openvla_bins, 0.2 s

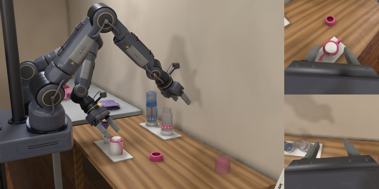R 178 25 1517, 58 58 57, 59 18 -79, 74. L -129 163 1457, 66 74 -10, -39 22 -90, 74. Base. Camera 595, -2 -97 -23

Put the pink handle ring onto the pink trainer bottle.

128 128 128 128 128 128 172 137 140 128 128 128 128 172 128 128 128
